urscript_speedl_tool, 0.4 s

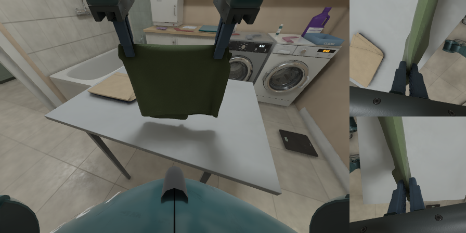R 106 88 314, 0 98 22, -1 -22 98, 8. L -110 85 319, 0 98 21, 1 21 -98, 8. Base. Head 0 45. Camera 1195, 0 71 71, 100 0 0

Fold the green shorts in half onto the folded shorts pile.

speedl(in_tool([0.000, 0.000, 0.000, 0.00, 0.00, 0.00]), a=5) # right
rq_move(239) # right
speedl(in_tool([-0.001, 0.000, 0.001, 0.00, 0.00, 0.00]), a=5) # left
rq_move(244) # left
set_base([0.005, 0.040, -0.023])
set_head([0.00, 0.00])
